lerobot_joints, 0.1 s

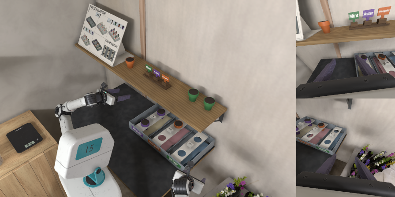R joints 140 70 -102 117 -78 73 28, 483 -251 1059, 65 28 -71, 38 -92 0, 77. L joints 130 76 -75 123 -108 95 53, 463 391 1156, 87 23 -43, 25 -97 1, 81. Torso joints 194. Base. Camera -77 -660 2153, 43 61 -66, 82 -57 -1
{"right_j1.pos": 140.4, "right_j2.pos": 69.7, "right_j3.pos": -102.0, "right_j4.pos": 116.5, "right_j5.pos": -78.4, "right_j6.pos": 73.0, "right_j7.pos": 28.1, "right_grip.pos": 60, "left_j1.pos": 129.7, "left_j2.pos": 76.0, "left_j3.pos": -75.2, "left_j4.pos": 123.2, "left_j5.pos": -108.4, "left_j6.pos": 95.5, "left_j7.pos": 53.4, "left_grip.pos": 64, "t1.pos": 194.3, "forward.pos": 0.0, "left.pos": 0.0, "turn_left.pos": 0.0}

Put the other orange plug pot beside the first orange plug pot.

{"right_j1.pos": 140.3, "right_j2.pos": 69.7, "right_j3.pos": -102.0, "right_j4.pos": 116.5, "right_j5.pos": -78.4, "right_j6.pos": 73.0, "right_j7.pos": 28.1, "right_grip.pos": 60, "left_j1.pos": 132.1, "left_j2.pos": 75.5, "left_j3.pos": -72.7, "left_j4.pos": 115.7, "left_j5.pos": -107.2, "left_j6.pos": 97.9, "left_j7.pos": 45.9, "left_grip.pos": 64, "t1.pos": 194.3, "forward.pos": 0.0, "left.pos": 0.0, "turn_left.pos": 0.0}
